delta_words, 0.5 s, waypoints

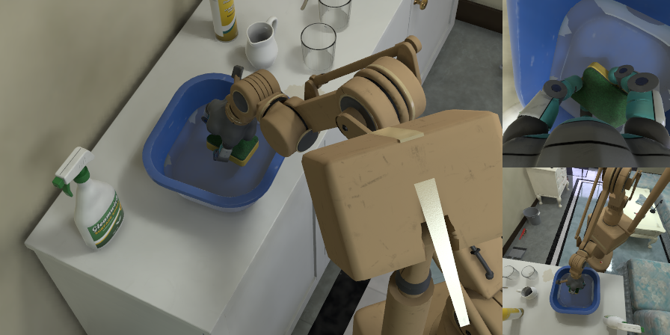R -170 1411 1004, -39 89 24, 76 46 -46, 50, tips 0 -18 121, 39 22 120, -38 22 120. Camera 1509, -6 84 54, 100 8 0

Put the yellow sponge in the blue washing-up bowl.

R left 12 down 22 near 13 tipaway 0 close 15t500502499i498498499m502499499
